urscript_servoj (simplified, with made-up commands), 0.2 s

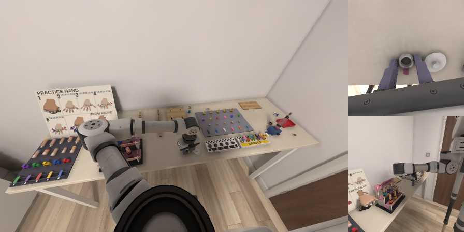R joints -41 89 103 131 100 81 78, 563 -147 15, 0 -1 -100, 19 -98 0, 33. Torso joints 636. Base. Head -10 45. Camera 250 -14 631, 70 -12 -71, -17 -98 0
servoj([-0.7133, 1.5458, 1.7997, 2.2824, 1.7372, 1.4090, 1.3632])
rq_move(179)
set_torso([0.636])
set_base([0.000, 0.000, 0.0000])
set_head([-0.1749, 0.7839])

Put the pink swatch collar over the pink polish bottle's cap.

rq_move(204)
set_base([0.000, 0.000, 0.0001])
